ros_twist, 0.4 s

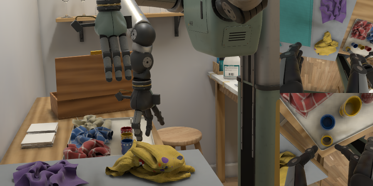R 376 158 80, 1 0 -100, -60 -80 -1, 46, tips 0 -33 144, 23 103 129, 0 31 147, -23 102 129. L 495 382 331, -1 0 -100, 0 -100 0, 126, tips 0 76 145, 23 -74 147, 0 -74 147, -23 -74 147. Base. Camera 665 1471 511, -21 -95 -22, -97 22 -5

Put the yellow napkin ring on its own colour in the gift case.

right_twist: {linear: {x: -0.001, y: 0.001, z: -0.007}, angular: {x: 0.00, y: 0.01, z: 0.00}}
right_gripper: {position: 0.046}
right_thumb: {thumb_x: 0.000, thumb_y: 0.000, thumb_z: 0.000}
right_index: {index_x: 0.000, index_y: 0.000, index_z: 0.000}
right_middle: {middle_x: 0.000, middle_y: 0.000, middle_z: 0.000}
right_ring: {ring_x: 0.000, ring_y: 0.000, ring_z: 0.000}
left_twist: {linear: {x: 0.000, y: 0.000, z: 0.000}, angular: {x: 0.00, y: 0.00, z: 0.00}}
left_gripper: {position: 0.126}
left_thumb: {thumb_x: 0.000, thumb_y: 0.000, thumb_z: 0.000}
left_index: {index_x: 0.000, index_y: 0.000, index_z: 0.000}
left_middle: {middle_x: 0.000, middle_y: 0.000, middle_z: 0.000}
left_ring: {ring_x: 0.000, ring_y: 0.000, ring_z: 0.000}
cmd_vel: {linear: {x: 0.000, y: 0.000}, angular: {z: 0.000}}
